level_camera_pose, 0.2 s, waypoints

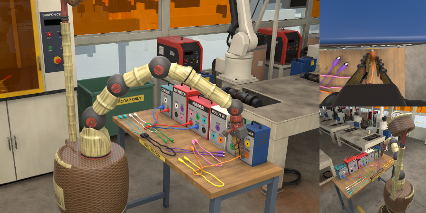R 429 896 1786, 20 97 11, 52 -1 -85, 15. Base. Camera 958, 0 34 94, 100 -1 0
R607724696520597511552499415015 B500500500

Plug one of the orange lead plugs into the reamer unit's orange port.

R604724695520597511552499415000
